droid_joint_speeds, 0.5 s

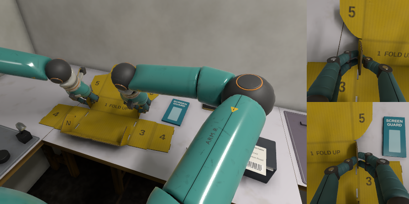R joints 131 61 -90 110 -108 75 -4, 595 -105 62, 50 -3 -86, -6 -100 -1, 0, tips 0 -8 145, 12 6 146, -12 5 146. L joints 134 60 -101 106 -107 63 -12, 622 109 38, 51 -3 -86, -6 -100 0, 0, tips 0 10 144, 12 -5 146, -12 -5 145. Torso joints 320. Base. Camera 45 -250 537, 77 13 -62, 18 -98 2

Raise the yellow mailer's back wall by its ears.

[-0.06, 0.01, -0.07, 0.48, -0.49, 0.18, 0.54, 1.00, 0.000, 0.000, 0.000, 0.000, 0.000, 0.000, 0.000, 0.000, 0.000, -0.03, 0.09, -0.03, 0.43, -0.54, 0.12, 0.50, 1.00, 0.000, 0.000, 0.000, 0.000, 0.000, 0.000, 0.000, 0.000, 0.000, -0.001, 0.000, 0.000, 0.000]
